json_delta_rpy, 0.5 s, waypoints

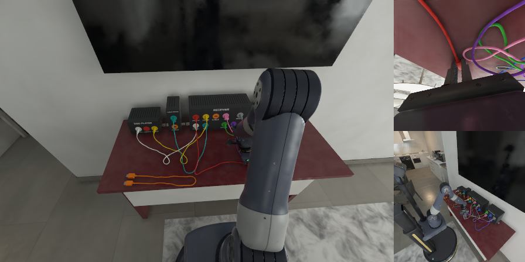R 414 -160 15, -13 -35 -93, 94 -33 0, 12. Base. Head -6 46. Camera 21 145 676, 69 -7 -72, -10 -100 0

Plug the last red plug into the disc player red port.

{"arm": {"position": {"x": 2.8, "y": 9.2, "z": 30.4}, "rotation": {"roll": -0.5, "pitch": 0.0, "yaw": 0.5}, "grip": 0.00}, "base": {"forward": -0.3, "left": 0.0, "turn_left": 0.0}}
